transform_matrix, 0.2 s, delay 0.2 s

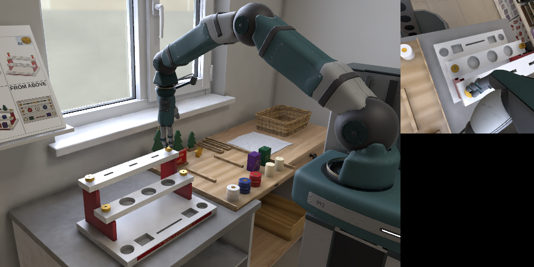R -11 -625 1028, -53 -29 -80, 70 38 -60, 96, tips 15 -12 123, 24 104 125, 6 104 125. Base. Camera 763 197 1439, -70 -63 -35, -68 73 3
matrix: -0.477 0.702 -0.529 -0.011 0.879 0.381 -0.286 -0.625 0.001 -0.602 -0.799 1.028; gripper: 0.096; thumb: 0.015 -0.012 0.123; index: 0.024 0.104 0.125; middle: 0.006 0.104 0.125
base: 0.000 0.000 0.000

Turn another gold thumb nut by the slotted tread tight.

matrix: 0.450 0.711 -0.540 -0.013 0.893 -0.362 0.266 -0.586 -0.006 -0.602 -0.798 1.021; thumb: 0.015 -0.012 0.124; index: 0.024 0.107 0.124; middle: 0.007 0.108 0.125
